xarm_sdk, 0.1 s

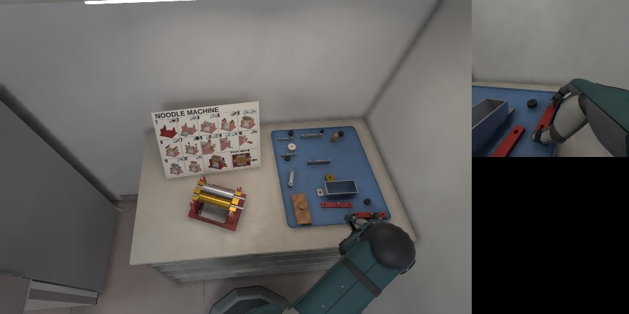R 151 -612 27, 54 -51 -67, -58 -80 14, 42, tips 17 6 124, 15 83 125, 6 44 63. Base. Camera 164 4 1012, 43 -31 -85, -58 -82 0
arm.set_servo_cartesian([150.7, -612.2, 27.4, 168.3, -46.5, -27.4])
arm.set_gripper_position(376)
arm.move_thumb(16.8, 6.4, 124.4)
arm.move_index(15.3, 83.4, 125.4)
arm.move_middle(6.4, 44.2, 63.1)
base.move(0.0, 0.0, 0.0)

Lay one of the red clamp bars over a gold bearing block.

arm.set_servo_cartesian([162.1, -602.8, 30.3, 168.9, -47.0, -26.8])
arm.set_gripper_position(243)
arm.move_thumb(17.8, 20.4, 124.4)
arm.move_index(16.6, 69.8, 124.5)
arm.move_middle(6.4, 45.2, 62.1)
